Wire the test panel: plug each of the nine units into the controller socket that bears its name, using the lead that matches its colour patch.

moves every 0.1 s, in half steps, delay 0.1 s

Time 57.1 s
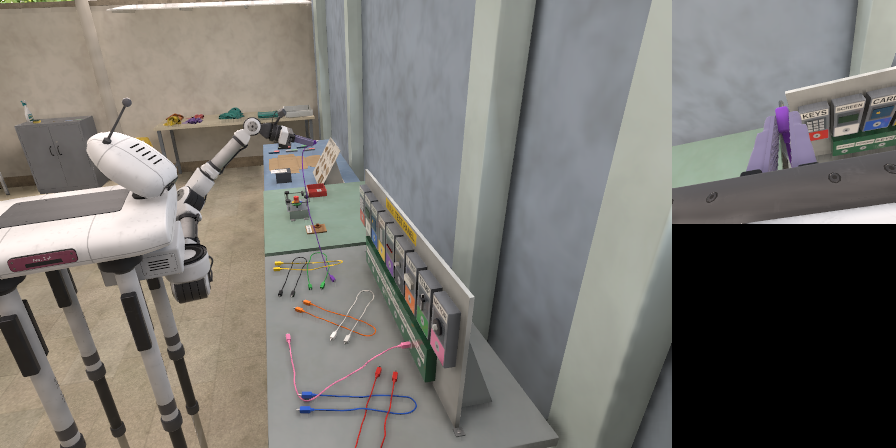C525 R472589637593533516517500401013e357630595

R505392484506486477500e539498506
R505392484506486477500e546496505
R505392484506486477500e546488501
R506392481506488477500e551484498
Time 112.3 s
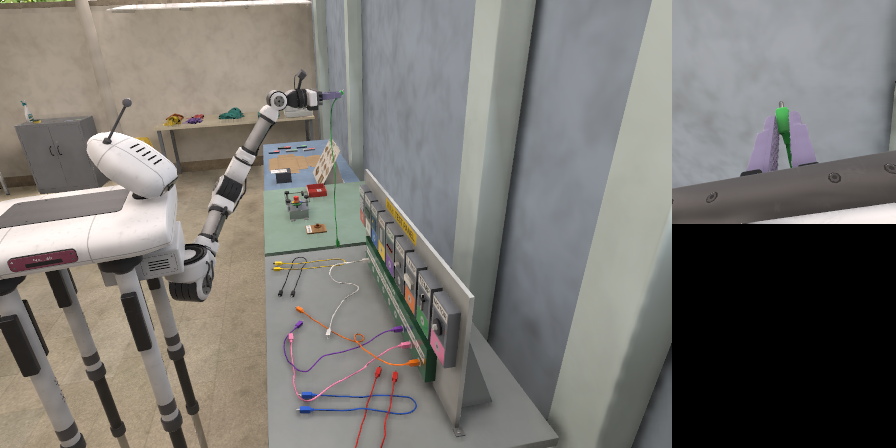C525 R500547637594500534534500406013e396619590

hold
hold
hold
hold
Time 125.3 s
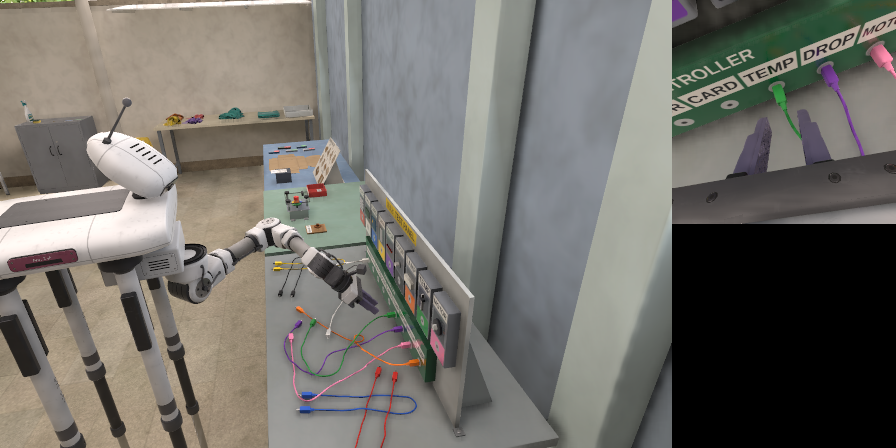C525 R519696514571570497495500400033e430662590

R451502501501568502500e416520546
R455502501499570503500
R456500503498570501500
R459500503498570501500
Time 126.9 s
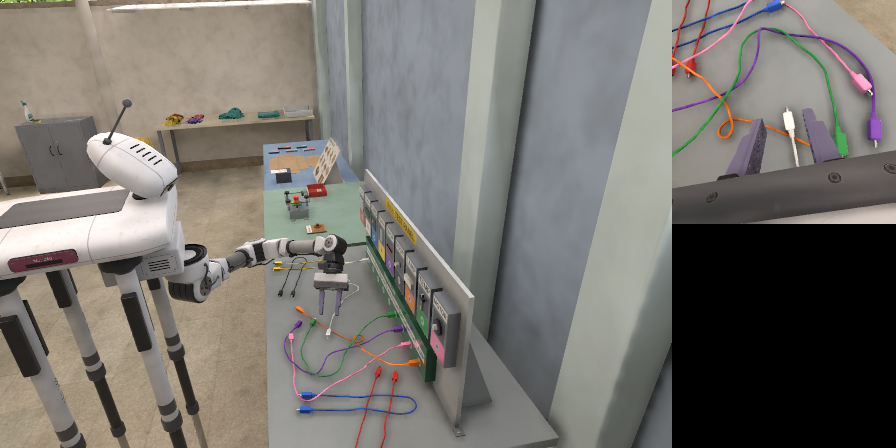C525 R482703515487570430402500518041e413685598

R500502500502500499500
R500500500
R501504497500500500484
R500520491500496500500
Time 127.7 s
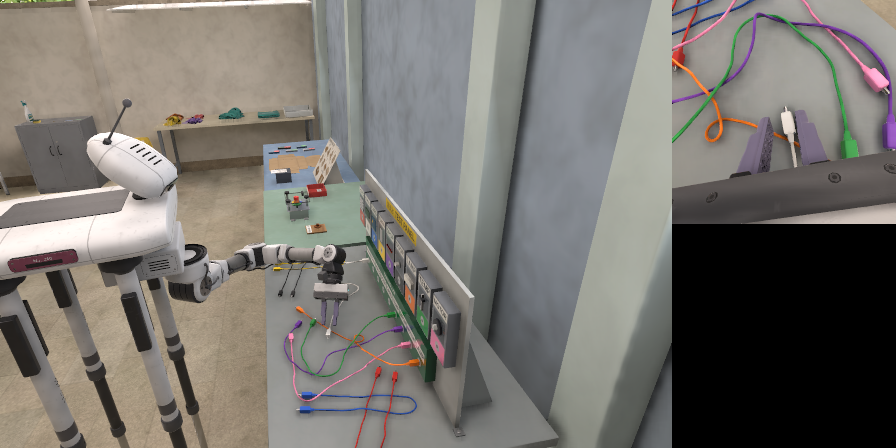C525 R482712512490571430401500515025e412689597

R499536494
R498522496
hold
R501508497501500502475
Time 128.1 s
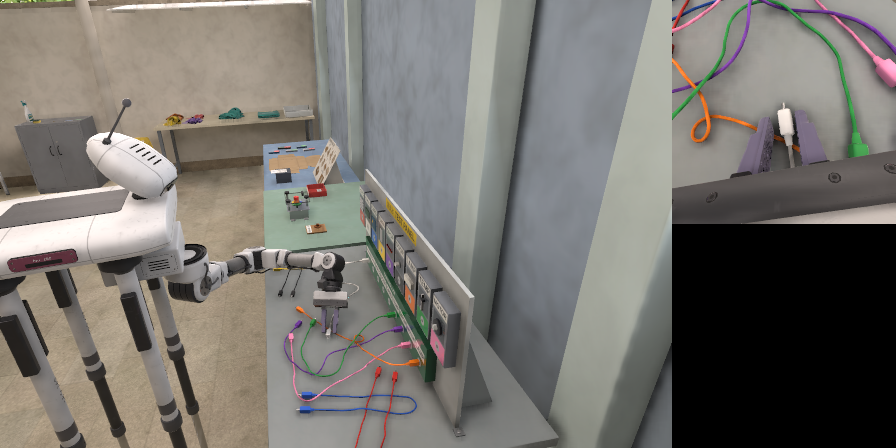C525 R482717511491570429401501513025e411693597

hold
hold
hold
hold
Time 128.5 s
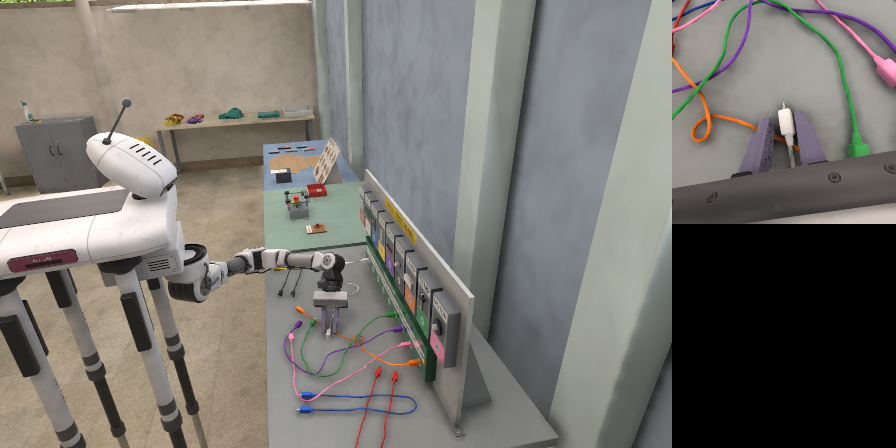C525 R483717511492570429401501513017e410693597

hold
hold
hold
R498496517502500504500
R502482538502496504500
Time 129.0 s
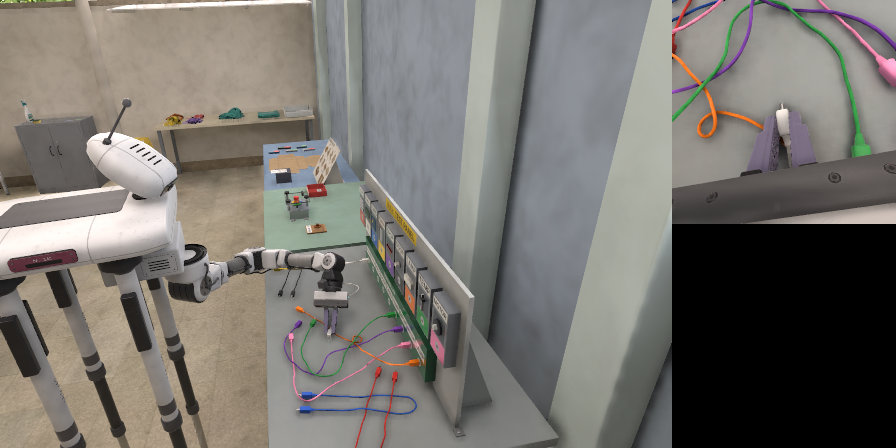C525 R483717511492570429401501513013e411694597

R506460555501492502500
R510442562500488500500
R510422562500480500500
R510408558500472500500
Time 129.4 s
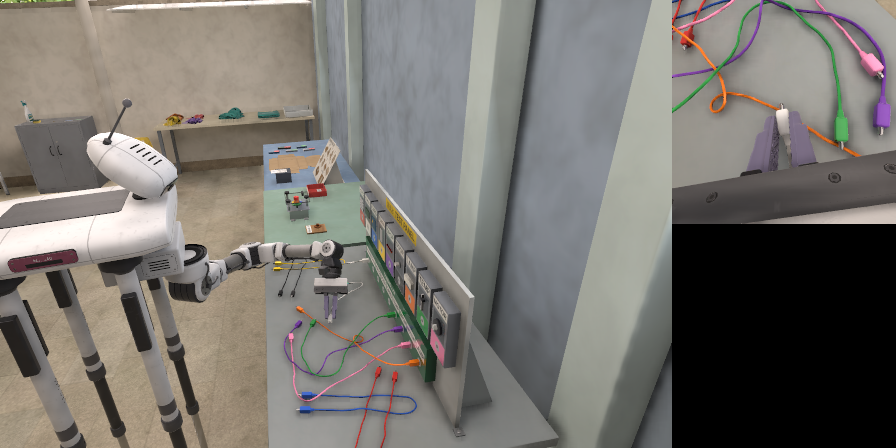C525 R484708522495571429400500506013e407690599

R507390548500466500500
R507378539500460500500
R505372536500456500500
R506374537500452500500
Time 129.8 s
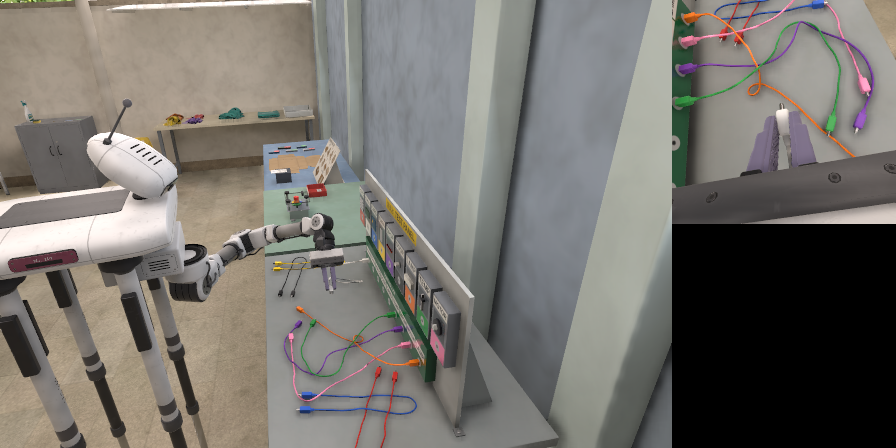C525 R485689531511571430401500485013e400678603

R507380548500448500500
R510388558499442498500
R511406569499438498500
R511426578499436498500
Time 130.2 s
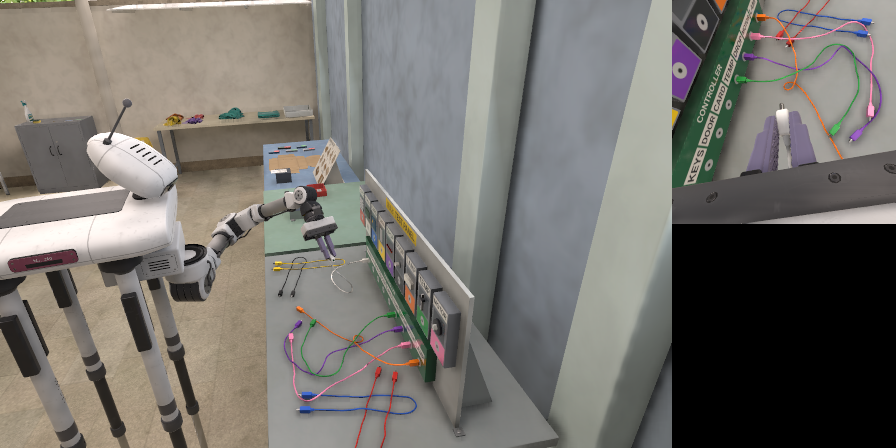C525 R487661542539571441416500445013e390662605

R512448584500436500500
R511466587500436500500
R513484590500436500500
R513494595500436500500
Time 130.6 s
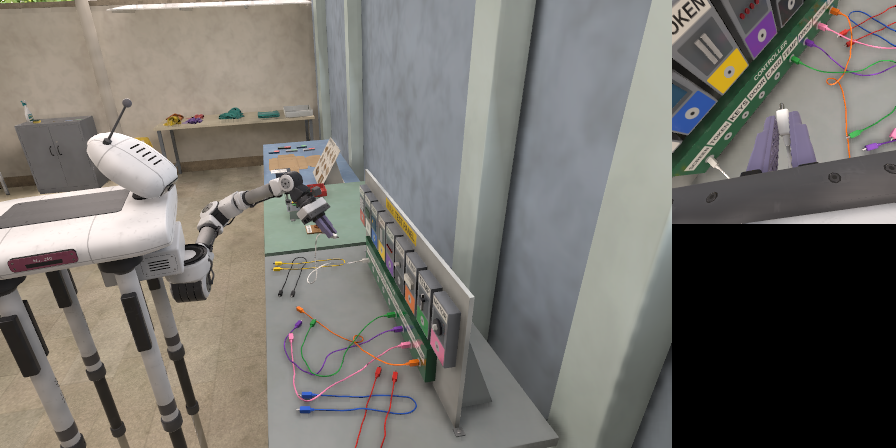C525 R489652559561571464449500414013e376649604

R513502599500436500500
R514508605502436499500
R514520614502438499500
R517532620500444500500
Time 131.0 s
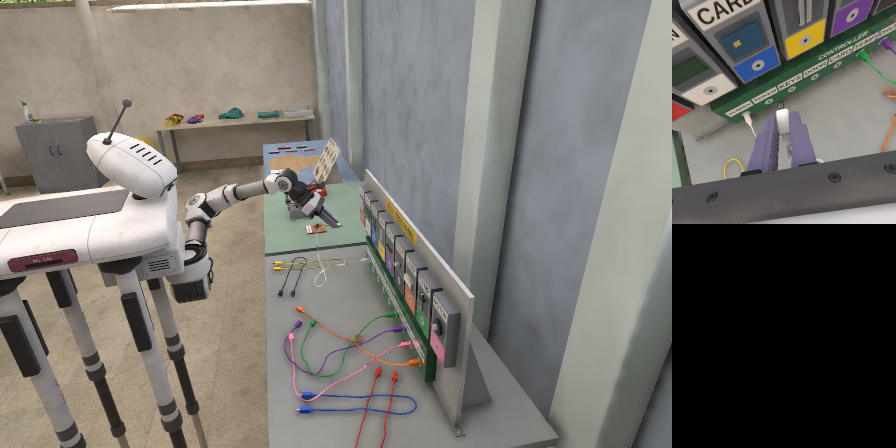C525 R492652580570571494491500400013e366639601

R527548608500464500500
R538558586500482500500
R553556558500492500500
R561546536
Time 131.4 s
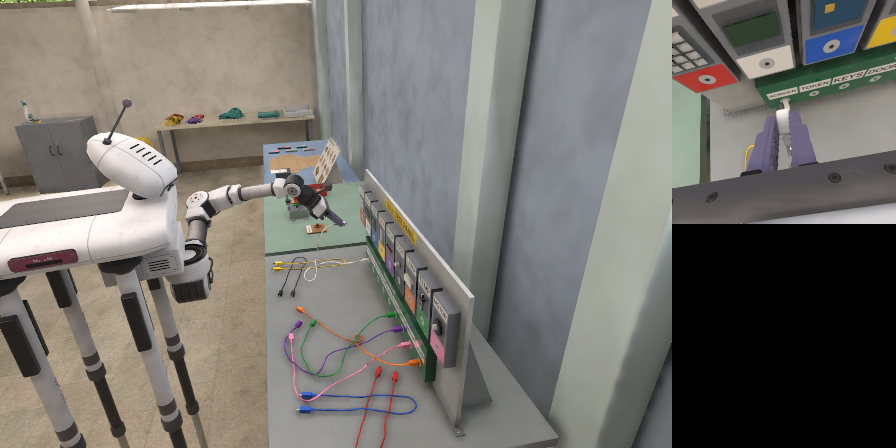C525 R498662600570571510514499401013e367637600

R560532516503498501500
R548524506502498499500
R528512501
hold
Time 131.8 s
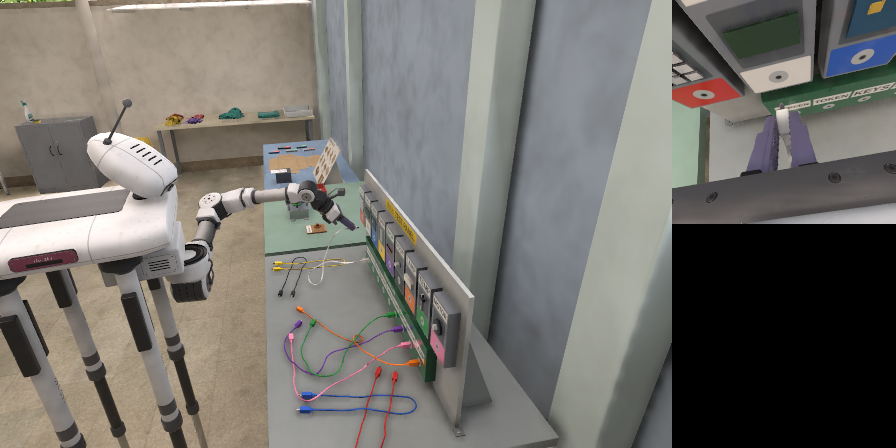C525 R509668604570571512517500401013e377640602

R500500500
hold
hold
R514500502
R530500505501500497500
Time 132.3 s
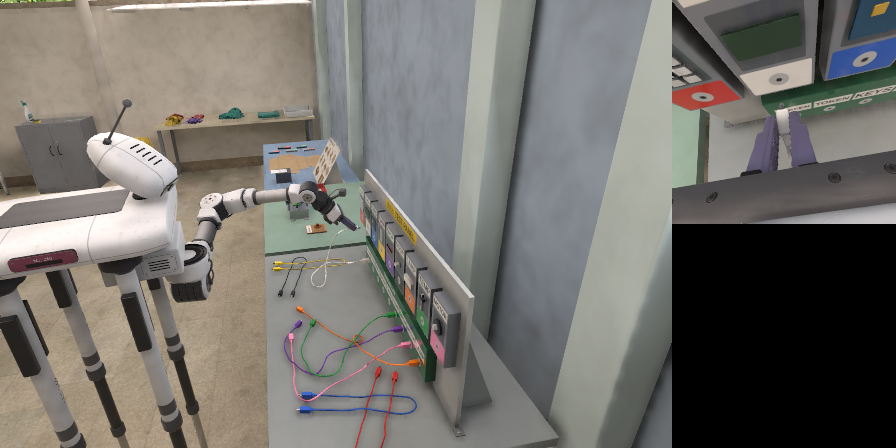C525 R509668604570570512516500401013e378640602

R536502504
R530502505
R527498504
R527498504499500498500
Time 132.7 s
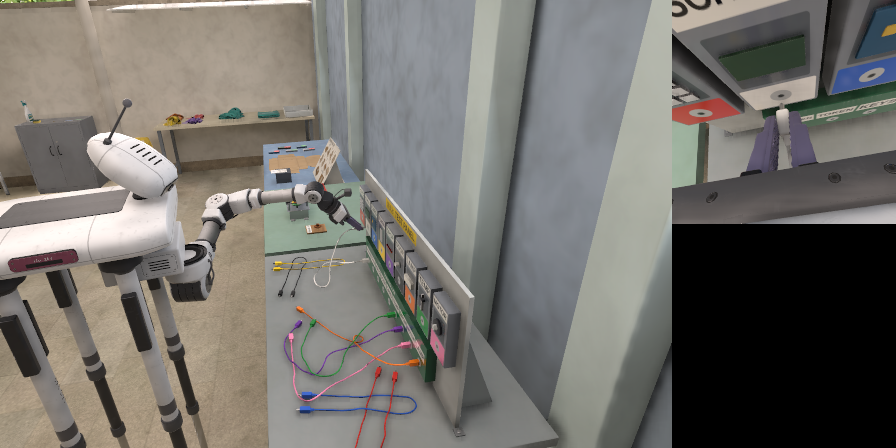C525 R514669605571570512516500401013e384641602

R530500505
R538500507
R538502507
hold
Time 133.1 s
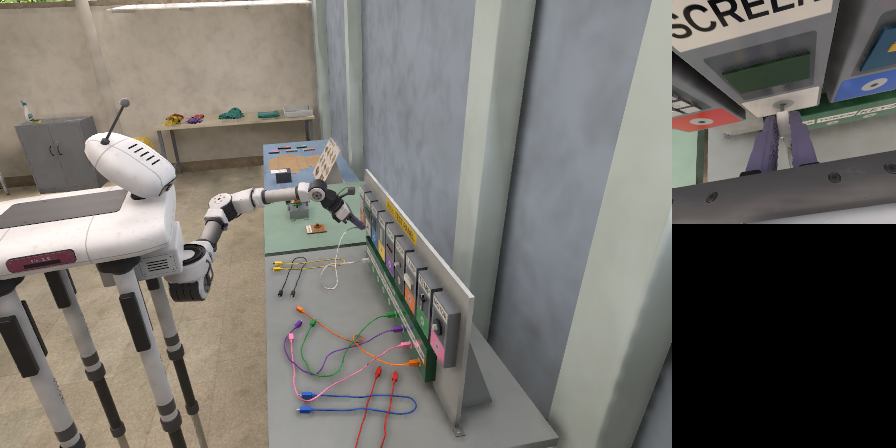C525 R517668605569571511516499401014e388641602

R514506506503498496500
hold
hold
R506504503
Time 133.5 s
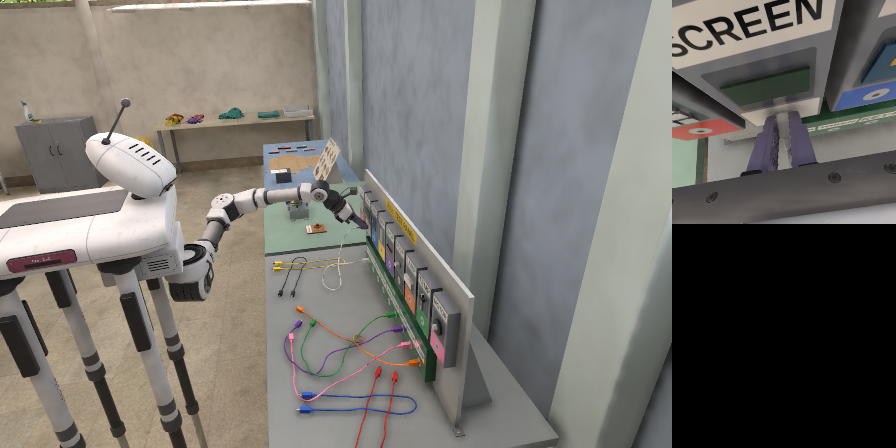C525 R520668605571570512516500401013e389641602

R498504501
hold
R498502501
R498502501
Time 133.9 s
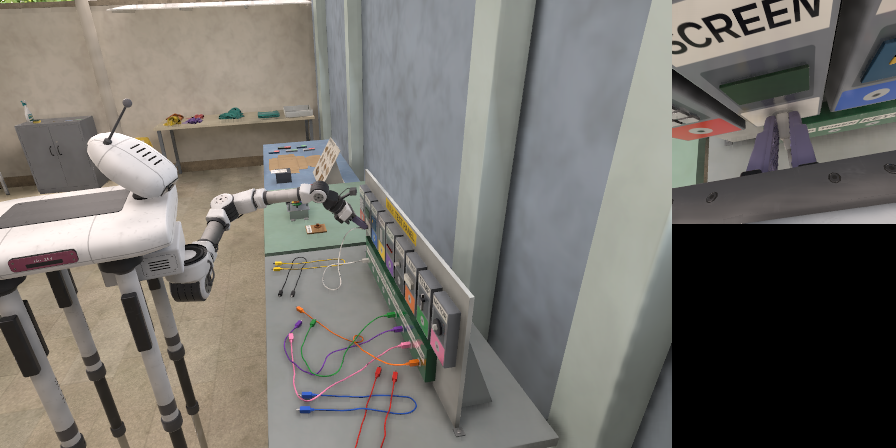C525 R520668605572569512517500401013e388641602

hold
R498502501498500501517
hold
R496502502501500502500
hold
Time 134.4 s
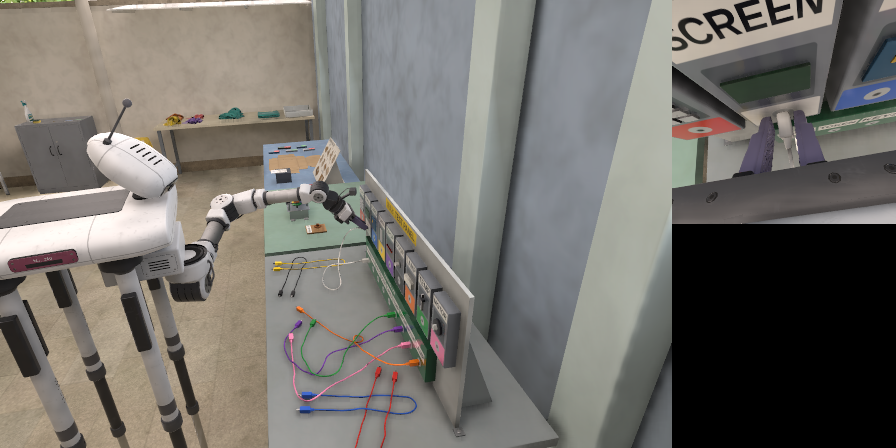C525 R519668606572569512517499401029e388641602

R496498497
R482484496500494500500
R461470498500486500506
R426470505500472500500e440478497
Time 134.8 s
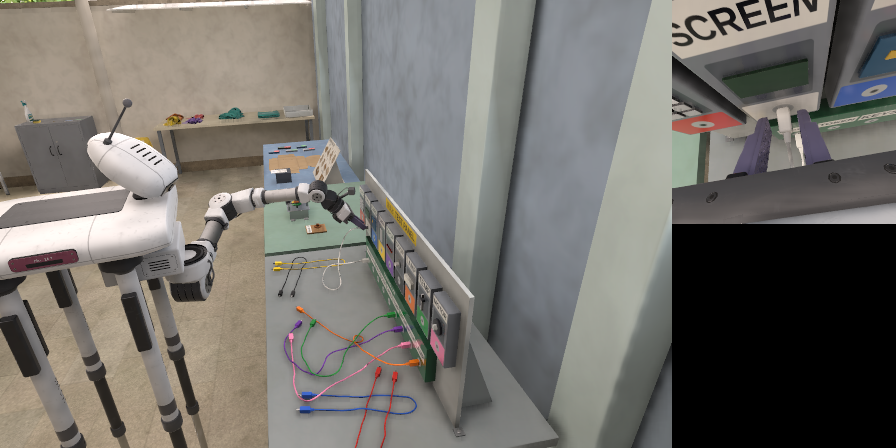C525 R517666605571569514519500402036e386640602

R399488514498458501504e423490500
R399512523498444501500e436506502
R413528527500436500500e464506501
R429534524500432500500e493510504
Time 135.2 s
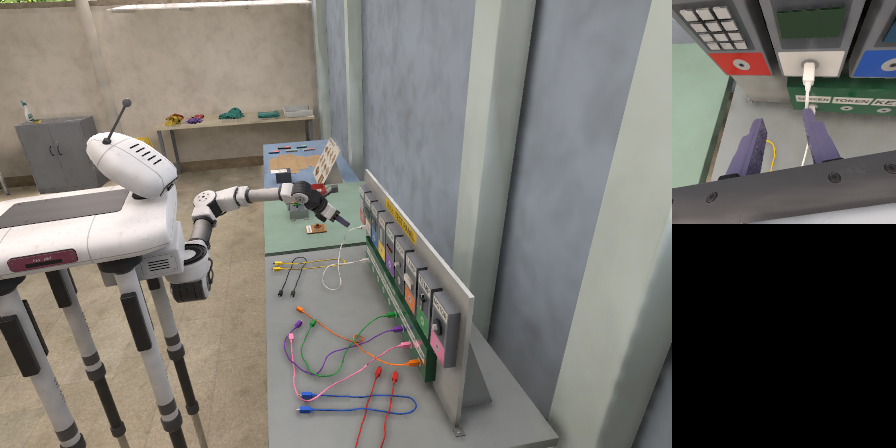C525 R498665608563569535549500413040e373637601

R435532523500430500500e513506502
R440530520498430501500e526492498
R443528521499430503500e536494499
R444526518499430503500e542494498
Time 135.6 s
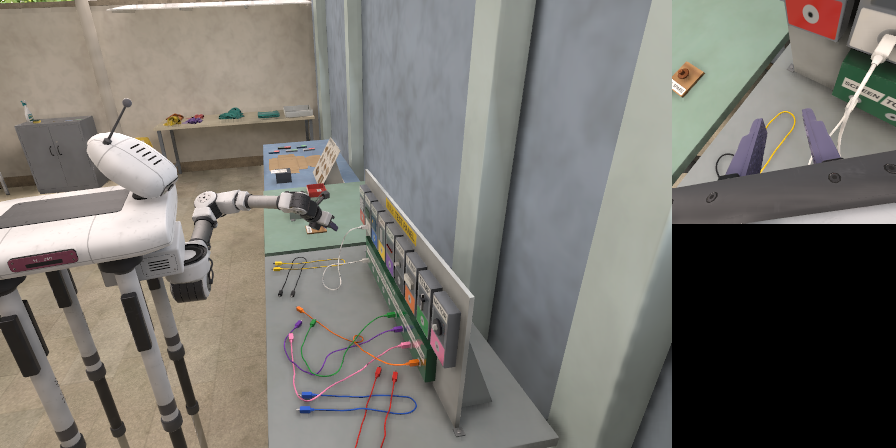C525 R485671612540569560584499445040e374638601

R446528517500430500500
R447528516500430500500
R447526516499432503500
R447526516499432503500
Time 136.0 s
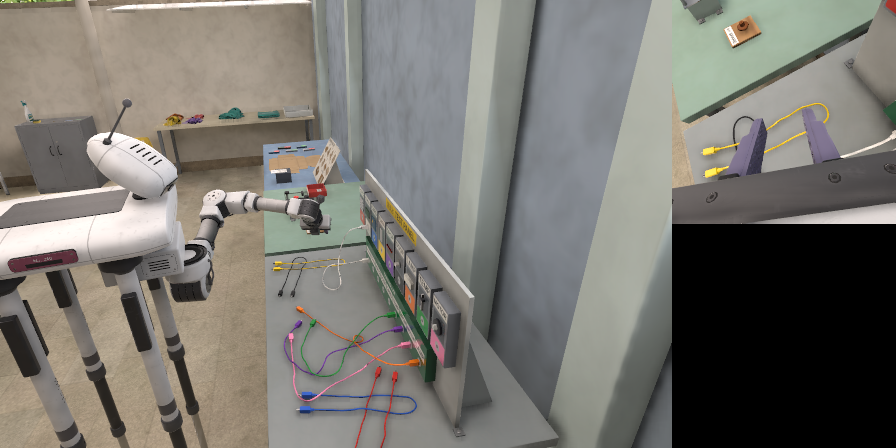C525 R475676616512570571599499485040e382637601

R447524514498432501500e540496495
R447526514500432500500e535482489
R447524514500432500500e528472485
R445526515500432500500e525470483
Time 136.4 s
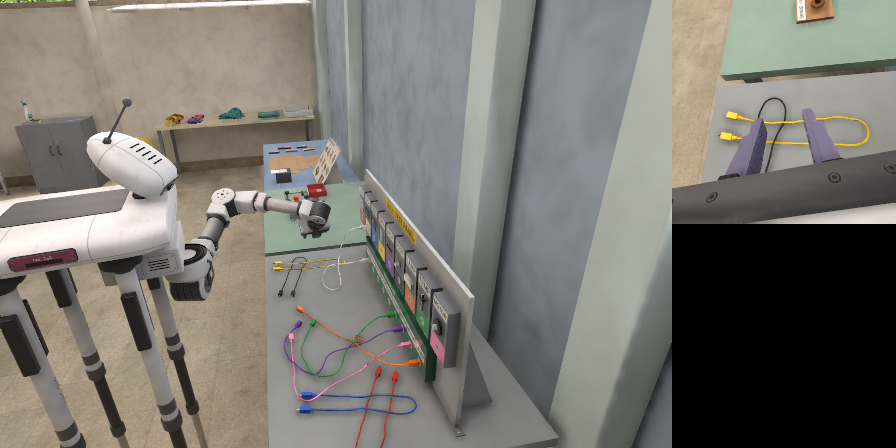C525 R463682619473570566593500538040e390635600

R445524515500430500500e520480487
R443526516500432500500e517486489
R441528517499432498500e509486491
R435530518499432498500e502490495
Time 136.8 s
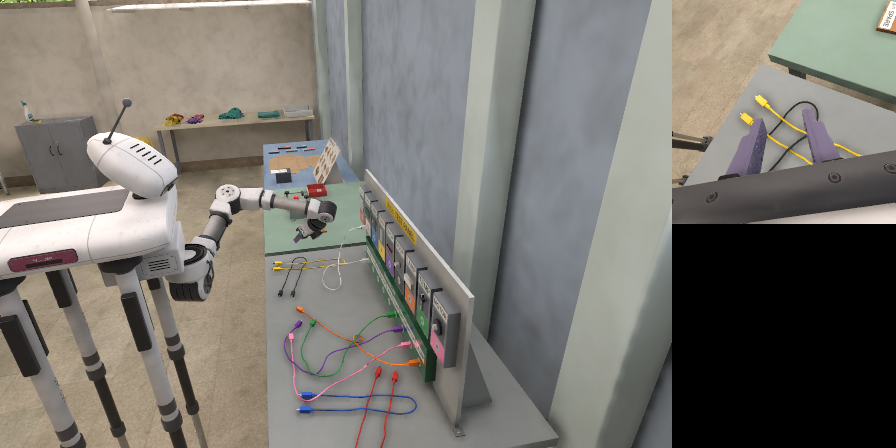C525 R451687622445570546564500577040e394631597

R431534518499432498500e492498502
R423548522500438500500e477516512
R422560523500446500500e467528519
R441562517498464501500e475522513
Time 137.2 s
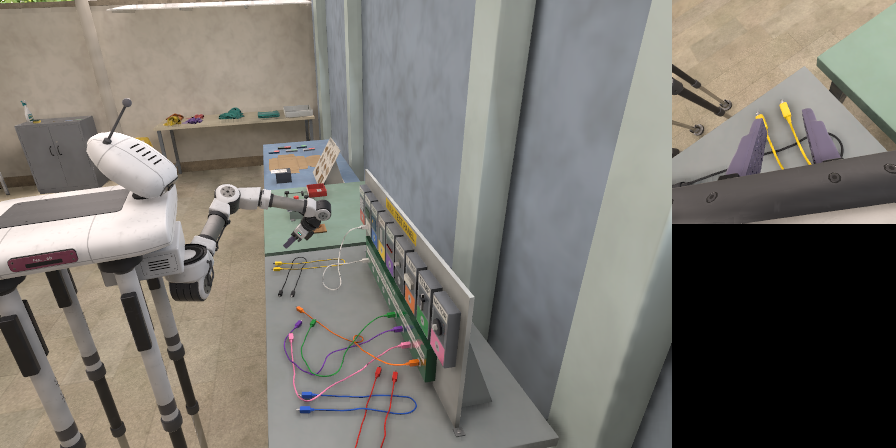C525 R437695626431571517523500597040e392630597

R470550507500480500500e496508505
R491530500500492500500e506500499
hold
hold
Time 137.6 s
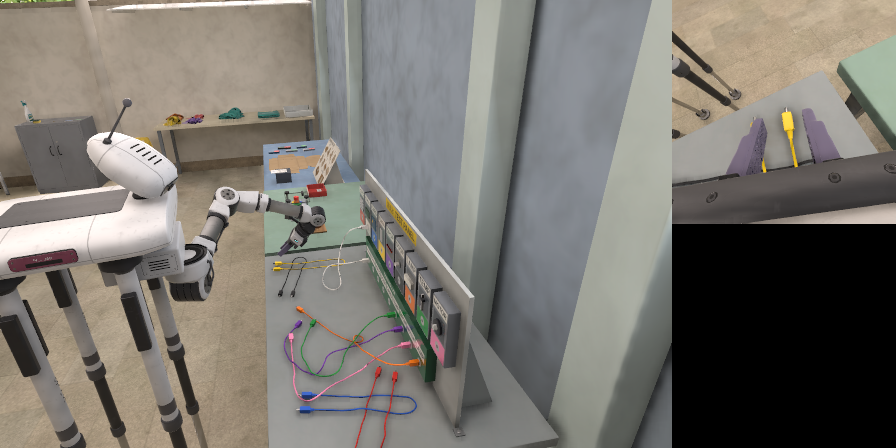C525 R430704627429570506509500600040e390633599

hold
R493520499500500500485
R486542498
R481554499
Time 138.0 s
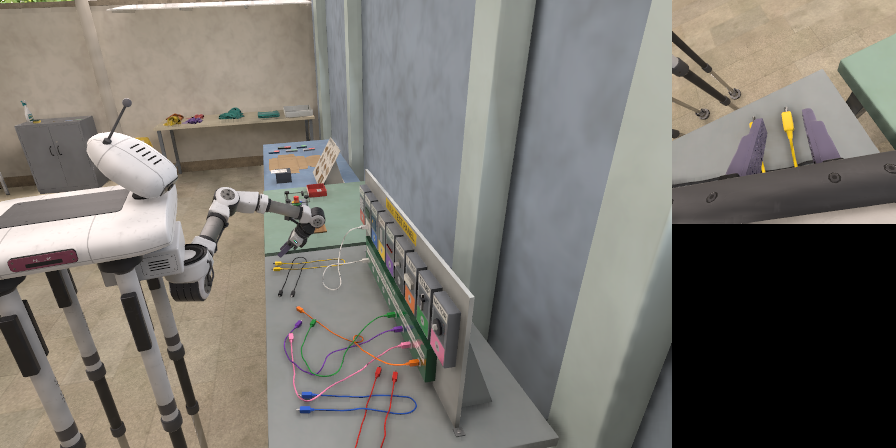C525 R430707627429570506509500600040e390634599

R486552498
R488546499
R493538499
R496520500
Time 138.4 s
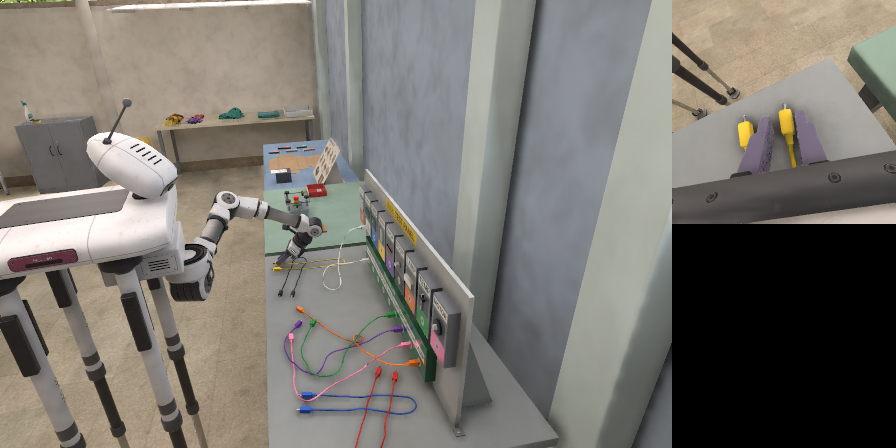C525 R427716627429570506509500600025e388638601

hold
hold
R500506500500500500475
hold
hold
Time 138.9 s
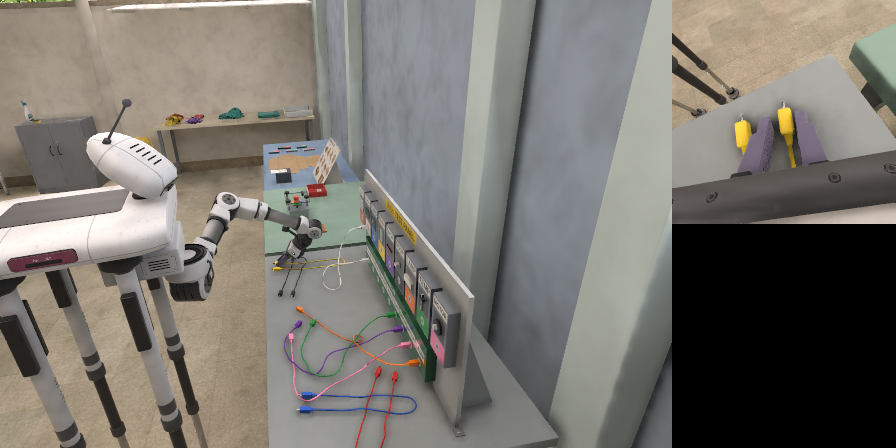C525 R426718627429570506509500600025e389639601

hold
hold
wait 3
R505482502
R512458501
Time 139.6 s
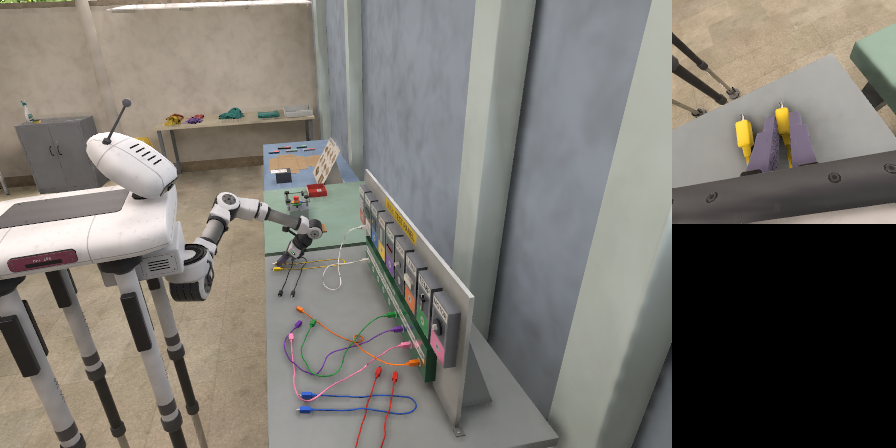C525 R427718627429570506509500600013e389639601

R521432501500504500500
R527420500500508500500
R534412500500518500500
R542408503501530502500
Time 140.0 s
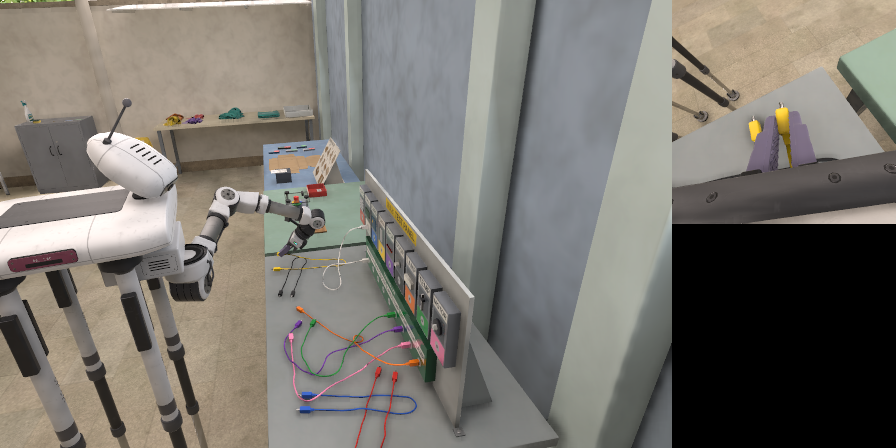C525 R431704627430571509513500599013e390633599

R550404505502544504500
R557404509502556504500
R559404510502562504500e501460477
R561402509502566504500e489482492
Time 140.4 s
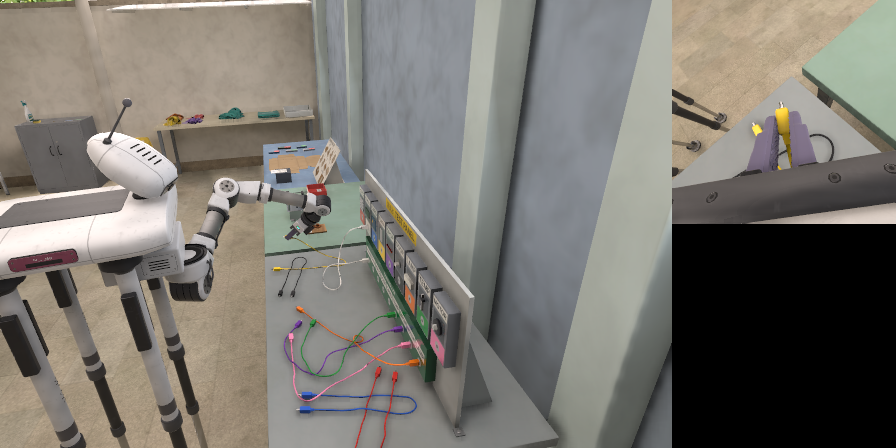C525 R441685629436569532545500589013e393623593

R561402509502566504500e481500503
R561402509502566504500e480508508
R561400509505564504500e480512510
R561400509506566503500e481514512
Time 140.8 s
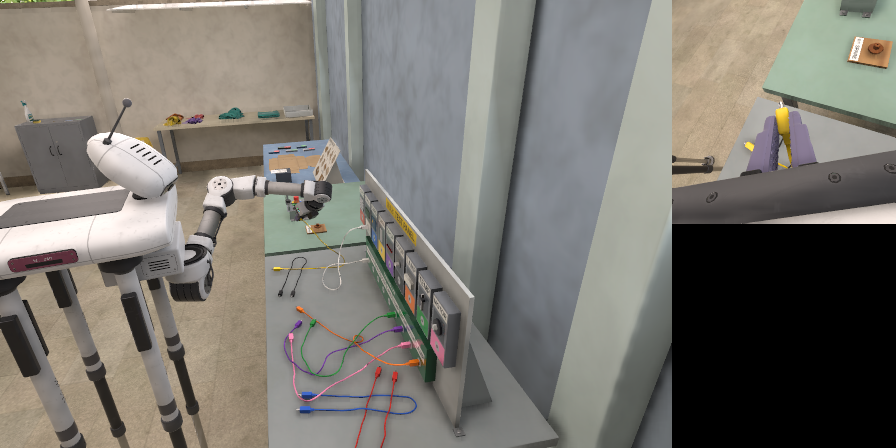C525 R454664630456567559580501560013e390621592

R560400507508566503500e481520515
R559400505508566503500e479514511
R559398505510564502500e480510508
R558398503511566499500e479508507
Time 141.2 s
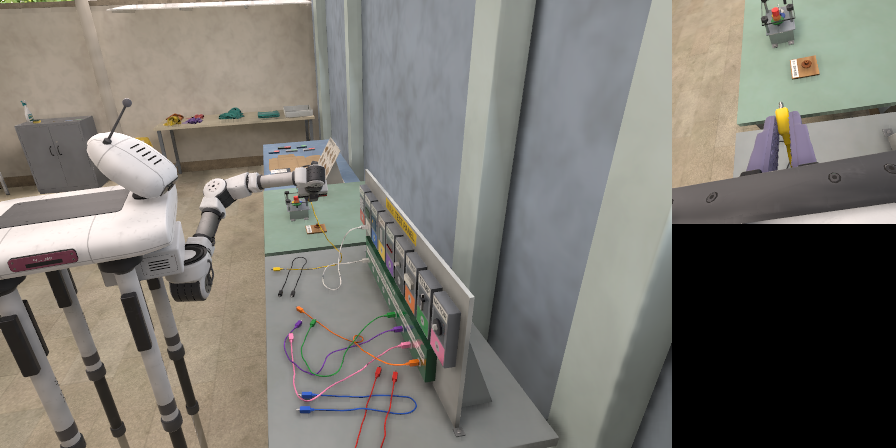C525 R467644631486563576598501518013e387624594

R558398503511566499500e478506505
R556398503511566499500e485516510
R555396501512564496500e492518511
R554396499511562494500e502524512
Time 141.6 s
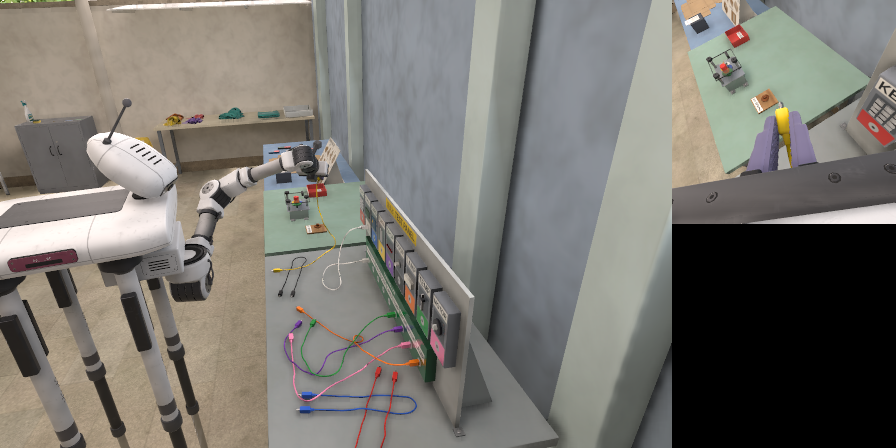C525 R478622632523558578596500472013e383625596

R549394499512560494500e512522510
R546392498513556491500e516512505
R539390498512550489500e519498497
R536386495511548487500
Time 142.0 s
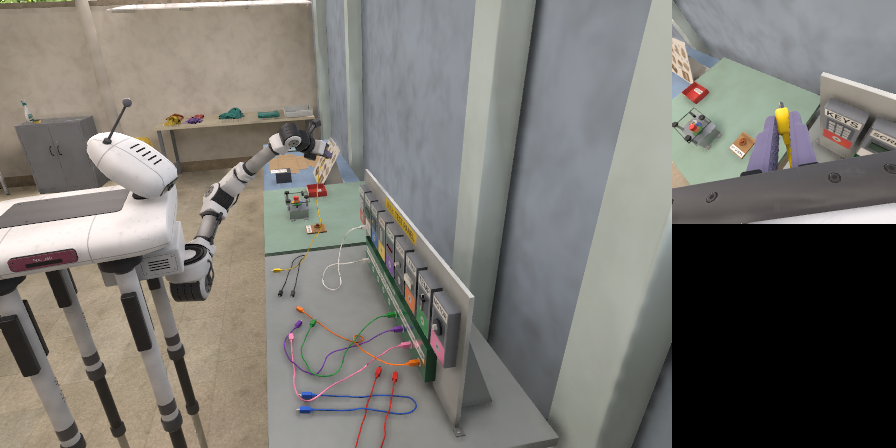C525 R488600632556549567577500436013e385629597

R529386496513544486500
R525386496512540485500
R520386494511534483500
R515384494511530483500
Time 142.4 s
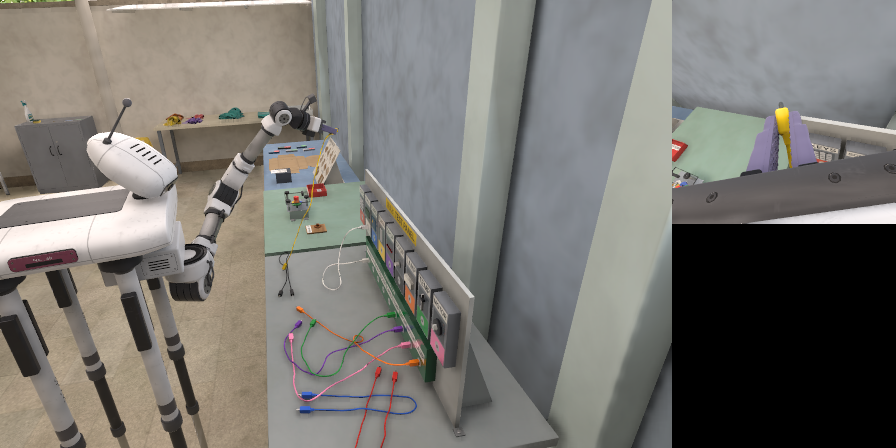C525 R494577631578538550554500416013e390625595

R512386494510528481500
R510392493509524482500
R506412495507518483500
R504436495505514488500
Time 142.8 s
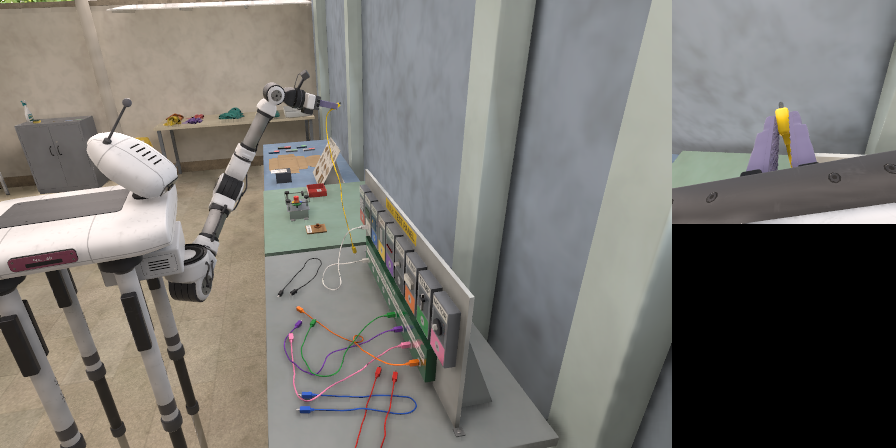C525 R496554629590525536538500407013e398616587

R503468501
hold
hold
R500500500
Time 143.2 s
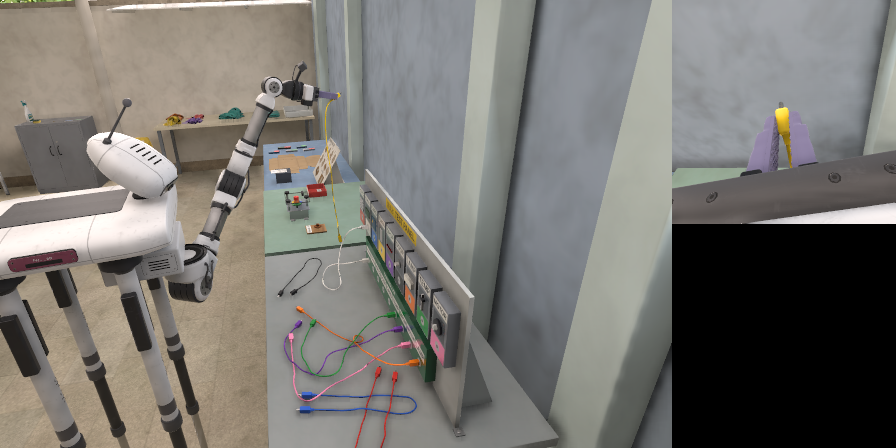C525 R497548629592521533533500406013e402611583

hold
hold
hold
hold
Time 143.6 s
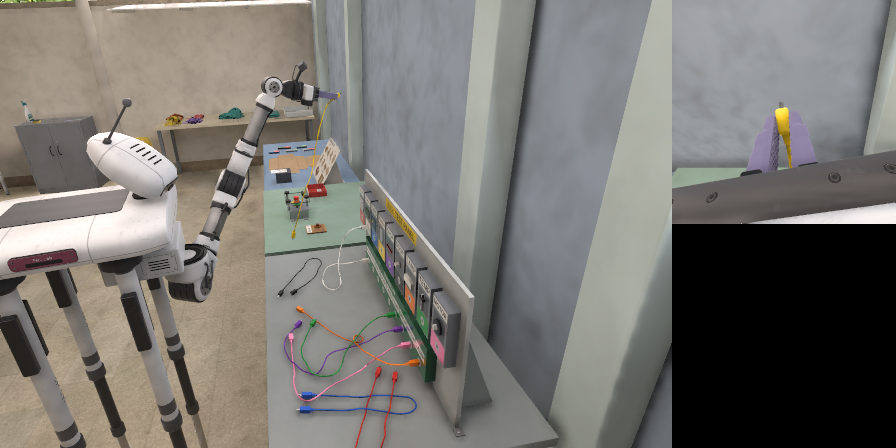C525 R497548629592521533533500406013e402611582

hold
hold
hold
hold
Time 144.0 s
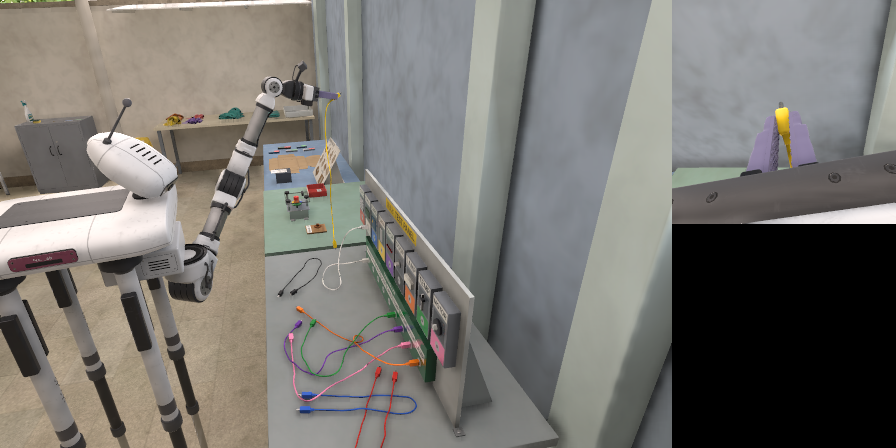C525 R497548629592521533534500406013e402611582

hold
hold
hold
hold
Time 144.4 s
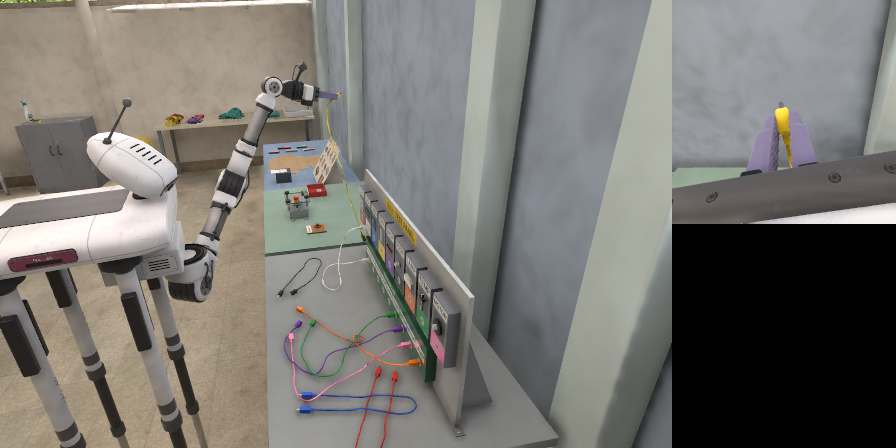C525 R497548629592521533534500406013e402611582

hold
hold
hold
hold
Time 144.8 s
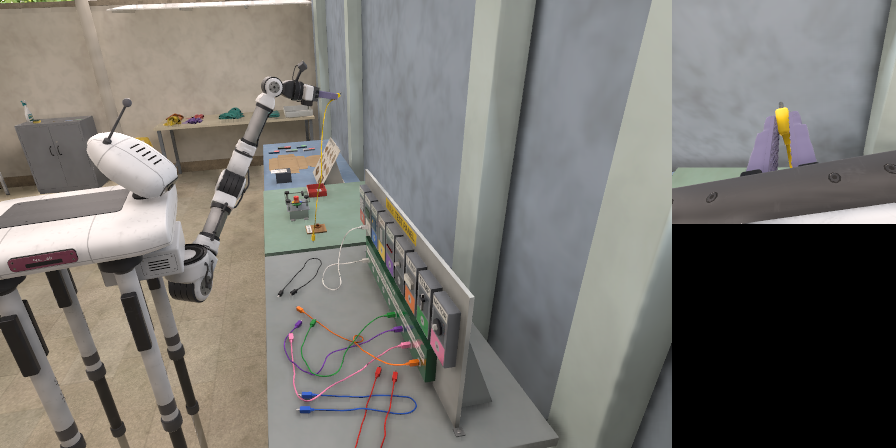C525 R497548629592521533534500406013e402611582

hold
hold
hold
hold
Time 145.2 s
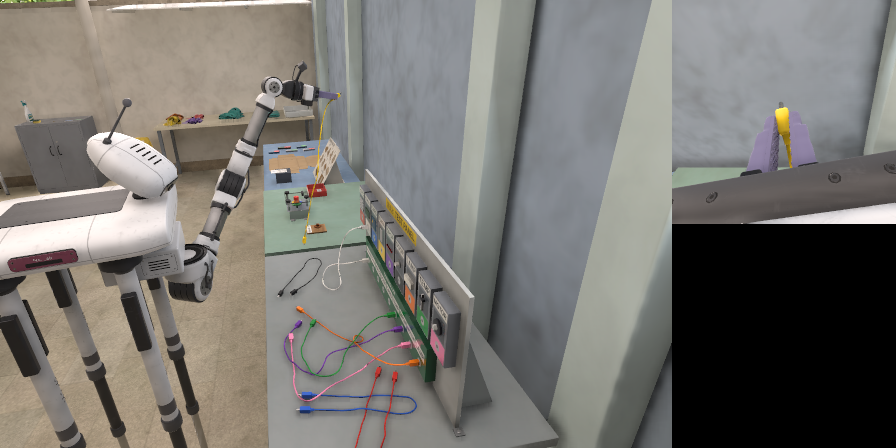C525 R497548629592521533534500406013e402611582

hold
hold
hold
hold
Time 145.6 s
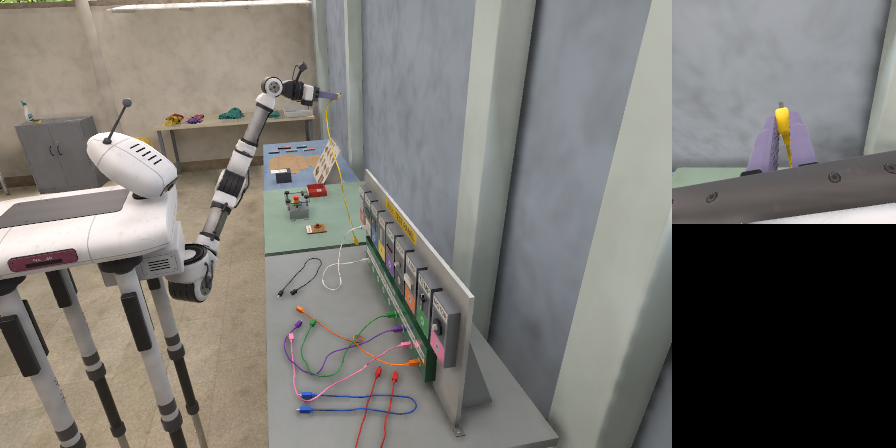C525 R497548629592521533534500406013e402611582

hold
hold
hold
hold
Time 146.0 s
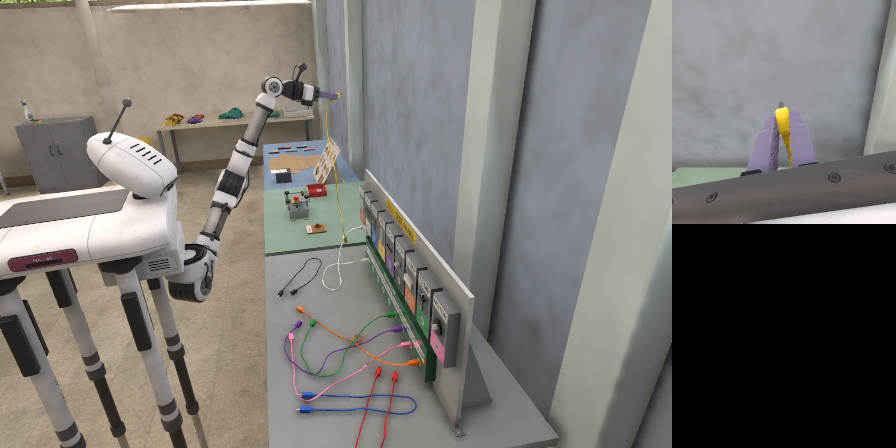C525 R497548629592521533534500406013e402611582

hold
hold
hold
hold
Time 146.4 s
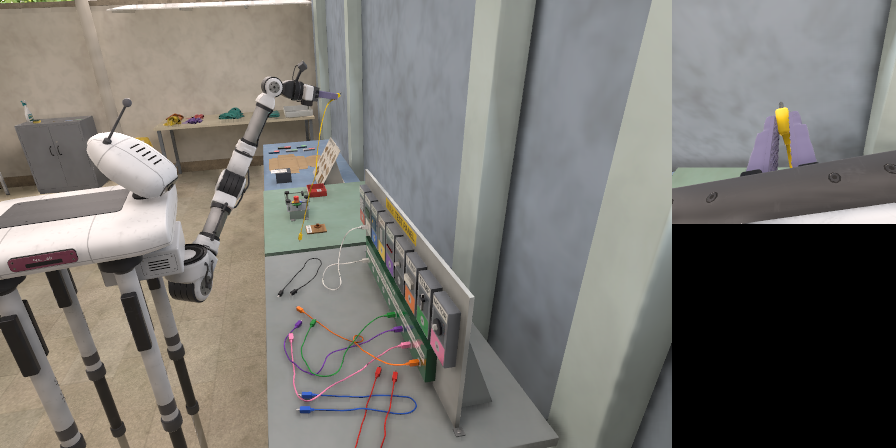C525 R497548629592521533534500406013e402611582

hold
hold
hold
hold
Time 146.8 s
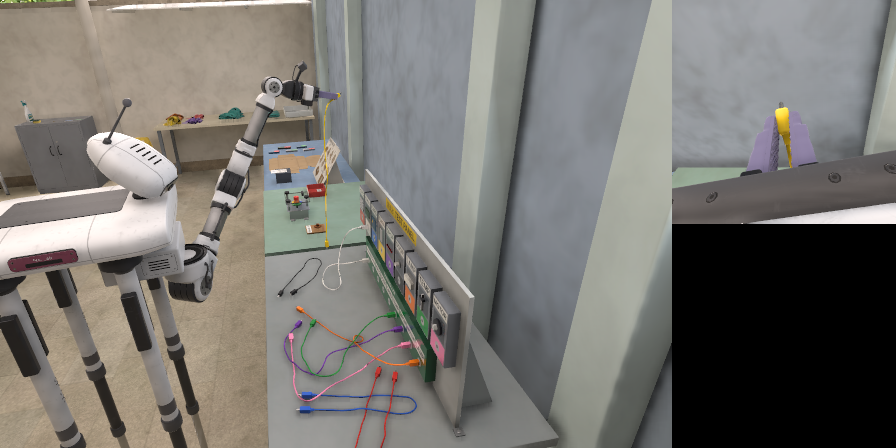C525 R497548629592521533534500406013e402611582

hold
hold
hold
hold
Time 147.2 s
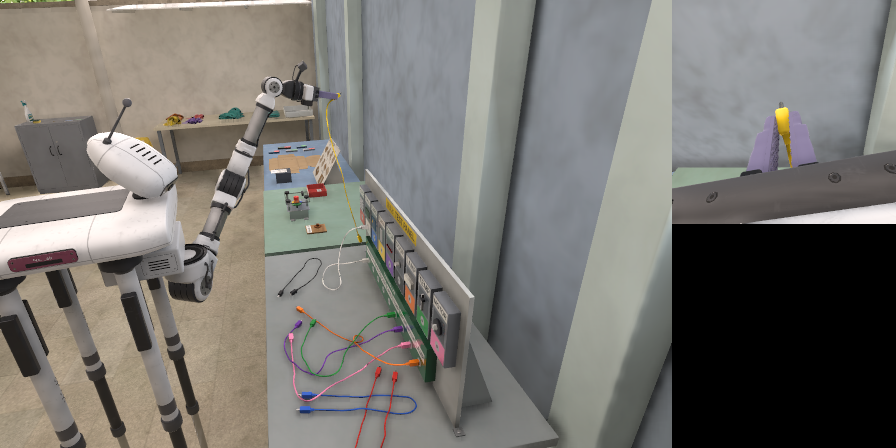C525 R497548629592521533534500406013e402611582

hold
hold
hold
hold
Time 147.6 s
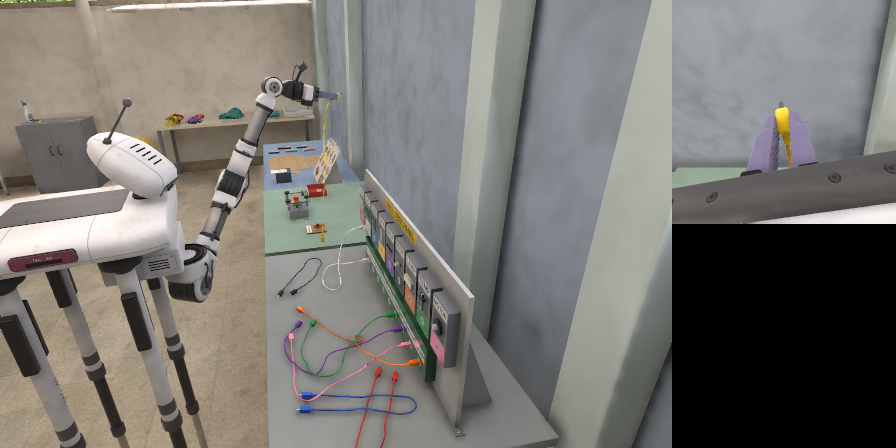C525 R497548629592521533534500406013e402611582

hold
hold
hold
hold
